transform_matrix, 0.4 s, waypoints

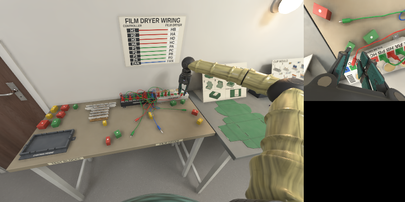R 798 -483 104, 3 -2 -100, 71 70 1, 29. Base. Head -17 38. Camera 133 -26 609, 75 -23 -61, -29 -96 0
matrix: -0.702 0.711 0.033 0.798 0.711 0.703 -0.017 -0.483 -0.035 0.011 -0.999 0.104; gripper: 0.029
base: 0.000 0.000 0.000
head: -0.294 0.662

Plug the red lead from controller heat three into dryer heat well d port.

matrix: -0.702 0.711 0.033 0.813 0.711 0.703 -0.017 -0.486 -0.035 0.011 -0.999 0.066; gripper: 0.019
